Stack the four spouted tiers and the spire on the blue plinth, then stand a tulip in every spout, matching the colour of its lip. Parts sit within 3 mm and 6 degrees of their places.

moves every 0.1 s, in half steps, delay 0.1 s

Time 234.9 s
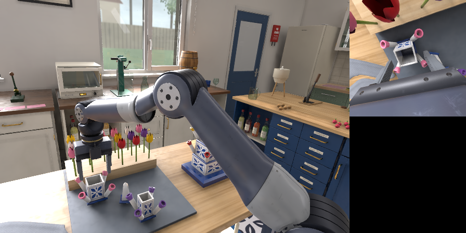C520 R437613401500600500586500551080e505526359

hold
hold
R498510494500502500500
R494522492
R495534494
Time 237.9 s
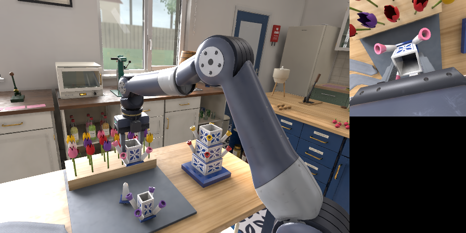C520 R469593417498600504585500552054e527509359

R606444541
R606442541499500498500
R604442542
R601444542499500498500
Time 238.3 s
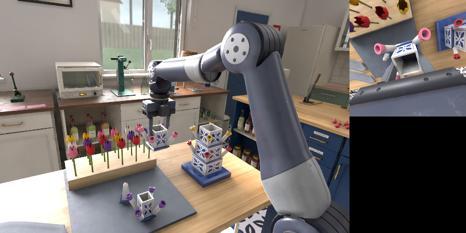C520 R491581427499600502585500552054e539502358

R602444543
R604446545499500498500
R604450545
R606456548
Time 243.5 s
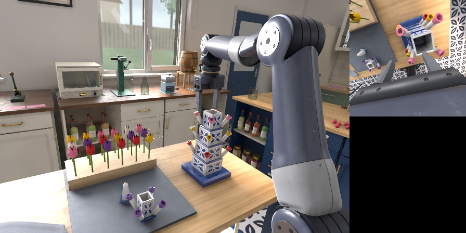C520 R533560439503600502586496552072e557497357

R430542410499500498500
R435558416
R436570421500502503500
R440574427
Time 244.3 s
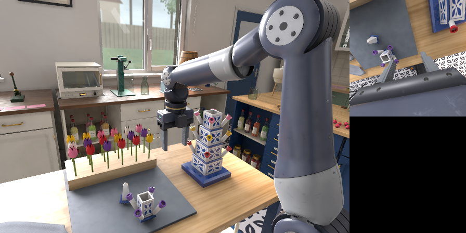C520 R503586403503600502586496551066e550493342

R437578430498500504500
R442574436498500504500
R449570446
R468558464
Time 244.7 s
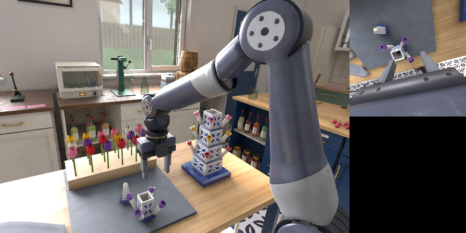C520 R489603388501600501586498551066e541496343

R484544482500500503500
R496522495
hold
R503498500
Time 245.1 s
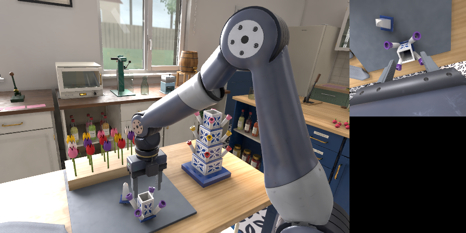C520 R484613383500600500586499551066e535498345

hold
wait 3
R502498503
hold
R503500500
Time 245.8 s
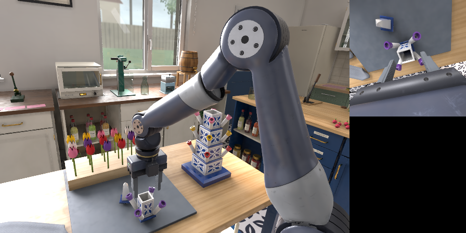C520 R484613383500600500586500551066e535498345

hold
hold
R498510497
R494524495
R495536496
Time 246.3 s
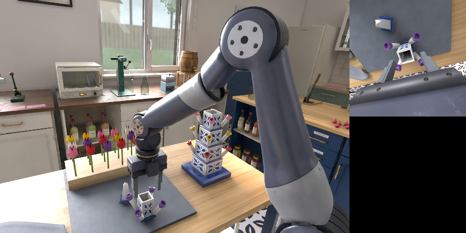C520 R484614383500600500586500551066e535499345

R500542500
R501536502
R502524499
R503510498
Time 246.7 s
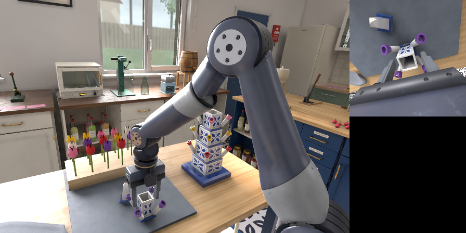C520 R483622383500600500586500551066e530502348

hold
hold
R501500502500500500462
hold
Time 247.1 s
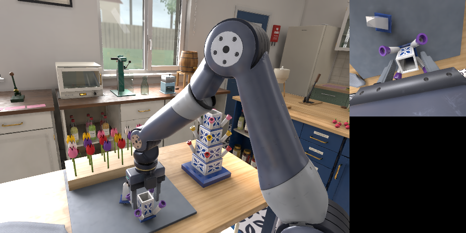C520 R483624383500600500586500551066e529502349

hold
R502498499
hold
hold
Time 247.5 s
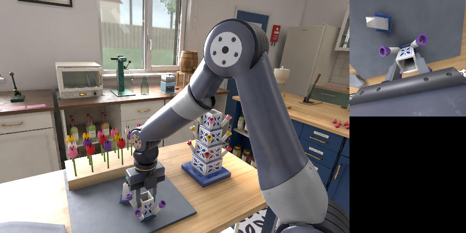C520 R483624383500600500586500551040e529503349

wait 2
R503478500
R505454504
R517428520
R533412538498500501500
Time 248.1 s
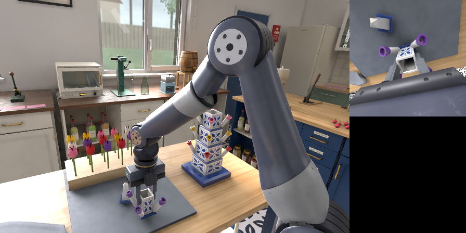C520 R483620383500600500586500551040e531501347

R545408554
R552410563
R553410568
R553412568499500498500
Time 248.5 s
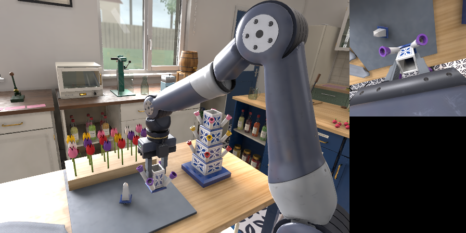C520 R492600394500600499586501551040e543495345

R553412568
R556410568
R555412566500500500500
R554412569
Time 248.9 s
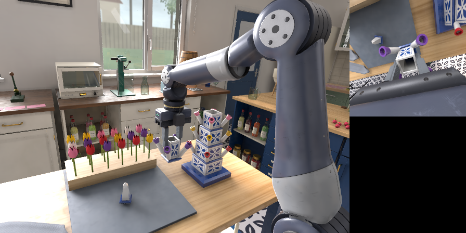C520 R503581409500600498586501551040e550494345

R554412569
R553414568500500500500
R557414570500498500500
R561420572
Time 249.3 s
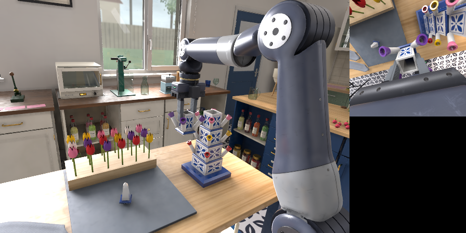C520 R515562423500600498586501551040e554495349

R569434576
R578450577
R580470573503498500500
R575488564504498499500
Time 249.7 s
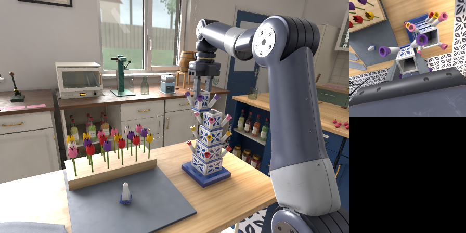C520 R530547440500600497586502551040e556499361

R556504545504498499500
R534514525
R514510509
R506502501
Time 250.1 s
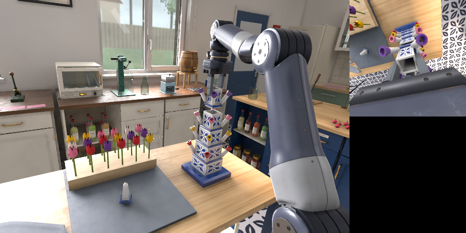C520 R543548451500600499585501553040e559503369

hold
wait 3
R499496496
R498496494
hold
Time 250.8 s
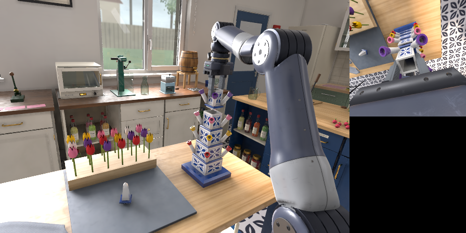C520 R543548451500600500585500553040e559503369

R500498497
hold
hold
R502510499
R502522499
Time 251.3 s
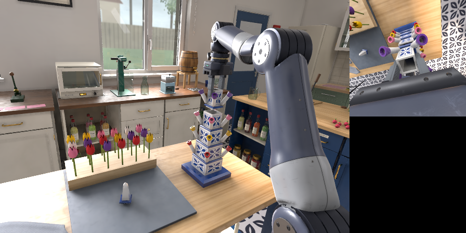C520 R543549451500600500585500553040e559503369

R502522499
R502516499
R502512499
R500510497
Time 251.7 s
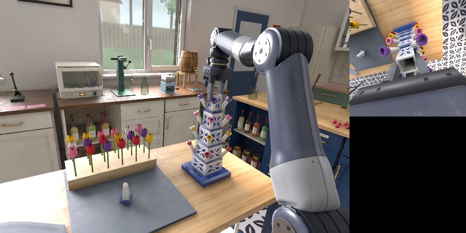C520 R543554451500600500585500553040e559503368

R500504497
hold
hold
R502498499500500500500
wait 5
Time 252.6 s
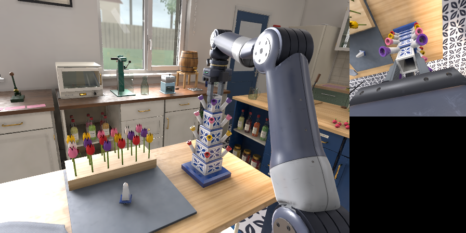C520 R543555451500600500585500553040e559503368

hold
hold
R502498499500500500518
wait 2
R500500497
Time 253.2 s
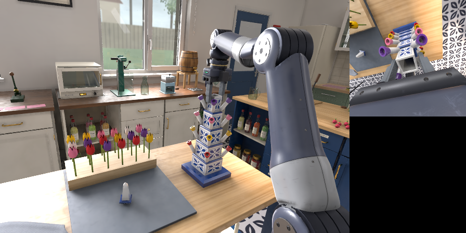C520 R543555451500600500585500553058e559503368

hold
hold
R502496499
R502480499
R500464497
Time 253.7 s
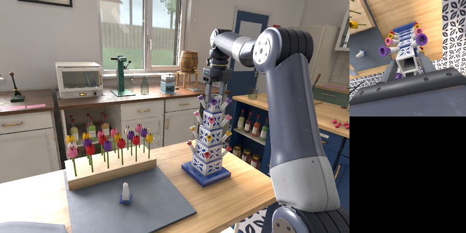C520 R543554451500600500585500553058e559503368

R500456493
R501456484500502500500
R500468457500508497500
R498484427501514494500
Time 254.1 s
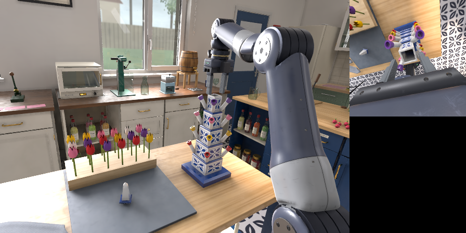C520 R543545449501600500586499551058e559502368

R490502403502518493500
R480518393502520493500
R461536404502518496500
R442552423502516499488
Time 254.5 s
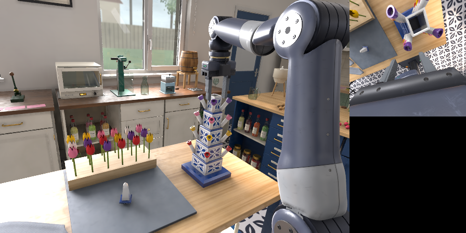C520 R539547428505600502592494539058e560493349

R427564442503514500500
R418570457504512502500
R415572466504510505500
R412574469504508505500
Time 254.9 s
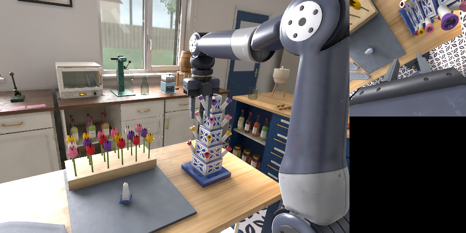C520 R523562416506600504595493530046e559491340

R411572472505508504500
R410572473505510504500
R411574474504510505500
R411574474505510506500
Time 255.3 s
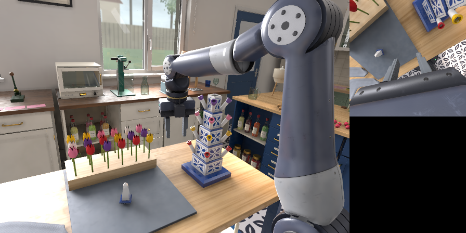C520 R503578410504600507597495523046e552493342

R412572476505508506500
R412572476504508505500
R409572476504510505500
R411572474506510505500
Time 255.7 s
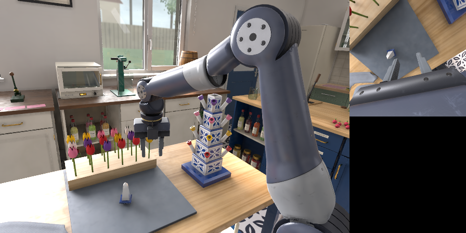C520 R483594404502599510599497516046e540497347

R418570477506508505500
R431566482504506505500
R457554490501504504500
R481540494
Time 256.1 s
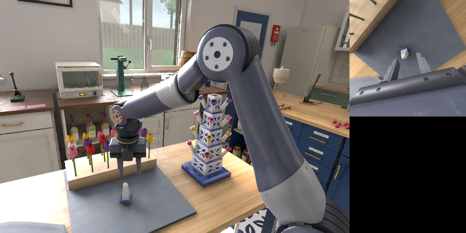C520 R466610399500599513600499510046e526505350

R496520498501500502500
hold
R503498500
hold
hold
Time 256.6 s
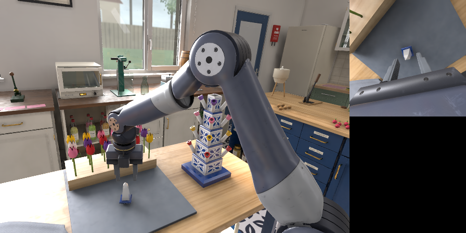C520 R464614399499599514600500510046e523507351

hold
R504500502
hold
R504498502
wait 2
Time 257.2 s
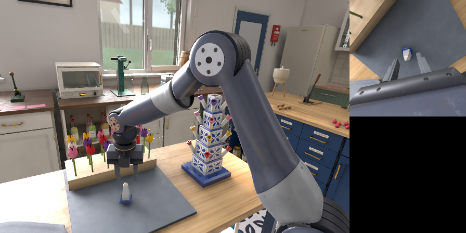C520 R465614400499599514600500510046e523507352

hold
R498516497
R492534493500502500500
R494552495
R499562498
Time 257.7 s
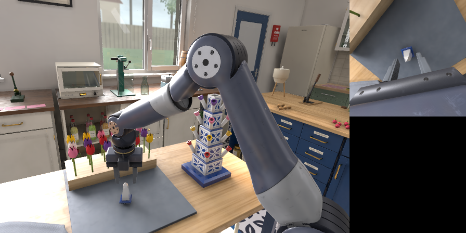C520 R464618399499599514600500509046e521509352

R503554500
R503534500
R503516500
hold
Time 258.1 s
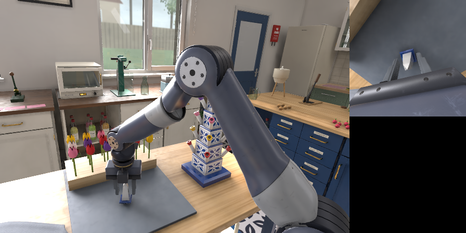C520 R463629399499599514600500509046e516514355

hold
R502498499500500500464
hold
hold
hold
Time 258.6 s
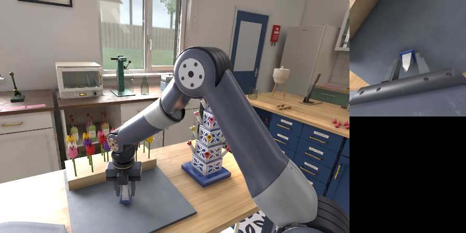C520 R463630399499599514600499509037e516514356

hold
hold
hold
hold
R503476500
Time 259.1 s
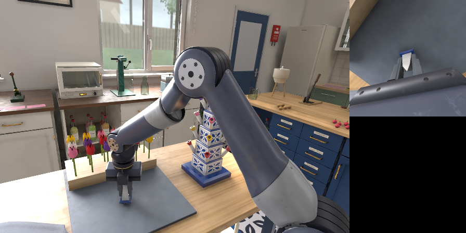C520 R463630399499599514600499509022e516514356

R507452502
R521428512501496502500
R540414523500494500500
R558406537498490501500
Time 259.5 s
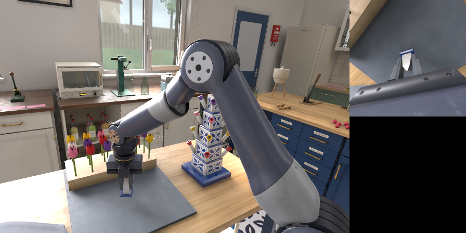C520 R465621400499599514599500510022e520510354

R567408542498488501500
R571410544500488500500
R571410544502488499500
R570410547502488499500
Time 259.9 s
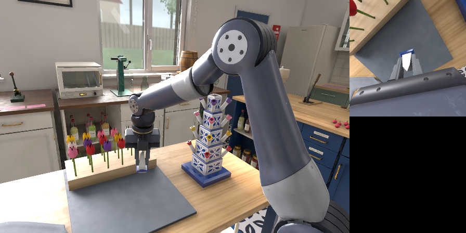C520 R478601409497599513598501518022e535501351

R570410547500488500500
R572410546500488500500
R572410546500488500500
R570410547502488499500
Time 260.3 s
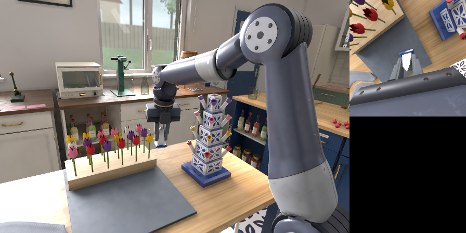C520 R494581419495599513596501527022e546496348

R570412547502488499500
R570410547500488500500
R569408546500488500500
R568408544502488499500
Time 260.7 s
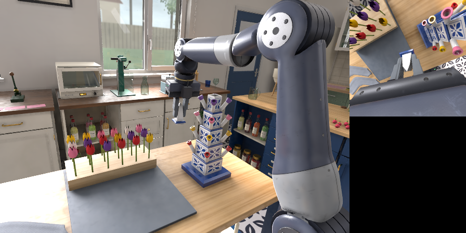C520 R509561430494599513593501536022e553494348

R570410547502488499500
R577420550500488500500
R581434552500488500500
R584452552502488499500
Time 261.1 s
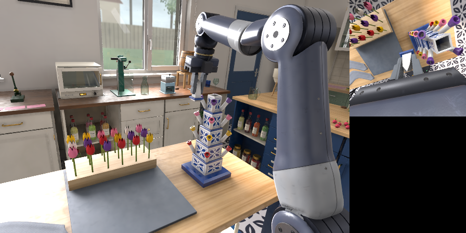C520 R525542440493599512589501545022e557495353

R580472547500490497500
R561492534499492498500
R537508522
R517508510
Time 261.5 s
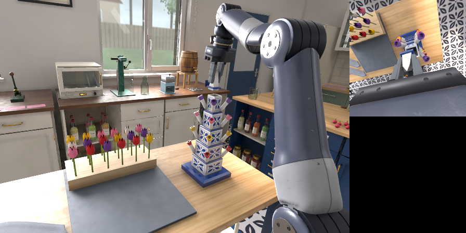C520 R541535450493599511586500552022e561499363

hold
hold
hold
hold
